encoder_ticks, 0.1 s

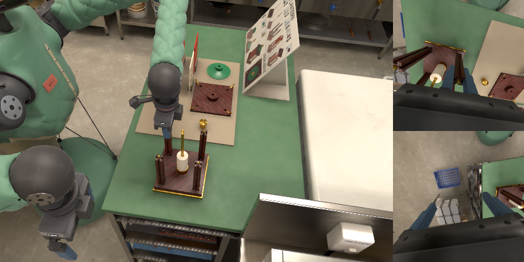R joints 23 119 -5 110 122 -99 15, 492 -627 277, 0 0 -100, 0 100 0, 110. L joints 117 2 -95 91 116 -86 83, 622 -278 151, 0 0 -100, 8 100 0, 20. Torso joints 473. Base. Camera 718 -836 896, -1 61 -80, 100 7 4
2314,3400,1991,3298,3436,925,2220,110,3375,2073,969,3089,3368,1073,2989,20,473,0,0,2048

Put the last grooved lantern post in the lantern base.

2314,3400,1991,3298,3436,925,2220,110,3371,2073,967,3093,3364,1077,2992,0,474,0,0,2048
